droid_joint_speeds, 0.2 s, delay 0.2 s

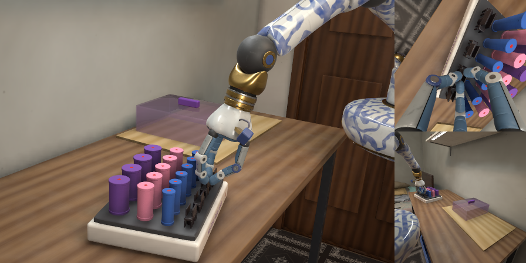R joints -69 60 -7 62 2 41 54, 356 608 89, 19 23 -96, 96 16 23, 11, tips 0 -5 145, 15 7 145, -16 9 145. Torso joints 544. Base. Camera -3 1322 445, 46 -83 -31, -86 -50 6

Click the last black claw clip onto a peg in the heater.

[0.00, 0.06, 0.00, -0.04, 0.00, -0.02, 0.00, 1.00, 0.000, 0.000, 0.000, -0.001, -0.001, 0.003, 0.000, 0.000, 0.000, -0.001, 0.000, 0.000, 0.00]
